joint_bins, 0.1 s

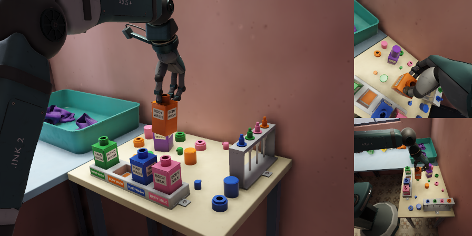R joints -14 25 71 64 16, 623 163 1013, -31 9 -95, 95 1 -31, 33, tips 15 22 124, 24 69 125, 6 70 125. Torso joints 469. Base. Camera 7 -395 1269, 71 61 -35, 63 -78 -7

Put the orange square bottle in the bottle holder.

122 119 138 127 132 49 128 128 128 128 128 128 128 128 128 128 128 128 128
